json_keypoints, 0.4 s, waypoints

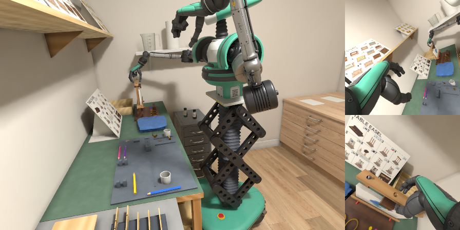R 487 -603 1047, 1 3 -100, 100 -3 1, 40, tips 15 19 124, 24 74 125, 6 74 125, -10 42 59, -22 41 54. L 300 303 1326, 30 -40 -87, -51 71 -50, 57, tips 15 -11 124, 23 -83 126, 6 -82 126, -10 -40 66, -21 -39 59. Base. Camera 488 1039 1315, -16 -93 -34, -98 19 -8
{"right": {"points": [486.1, -606.2, 1167.4, 457.0, -601.8, 1047.3, 516.7, -603.6, 1047.6], "thumb": [15.2, 19.4, 124.4], "index": [24.1, 73.9, 125.4], "middle": [6.4, 74.3, 125.5], "ring": [-10.4, 41.9, 58.8], "little": [-22.2, 40.5, 53.7]}, "left": {"points": [264.6, 350.3, 1430.0, 280.9, 329.8, 1306.7, 319.8, 275.7, 1344.7], "thumb": [15.3, -10.8, 124.5], "index": [23.4, -82.6, 125.6], "middle": [6.0, -82.4, 125.7], "ring": [-10.1, -40.1, 66.0], "little": [-21.0, -39.5, 59.2]}, "base": [0.0, 0.0, 0.000]}

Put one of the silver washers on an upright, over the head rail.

{"right": {"points": [485.9, -606.5, 1177.6, 456.1, -602.1, 1057.5, 517.1, -603.9, 1057.8], "thumb": [15.3, 18.4, 124.4], "index": [24.0, 74.5, 125.4], "middle": [6.4, 75.0, 125.5], "ring": [-10.4, 41.4, 63.9], "little": [-21.6, 39.3, 58.7]}, "left": {"thumb": [15.3, -11.4, 124.5], "ring": [-10.1, -40.1, 65.6], "little": [-21.1, -39.5, 59.0]}, "base": [0.0, -0.1, 0.000]}
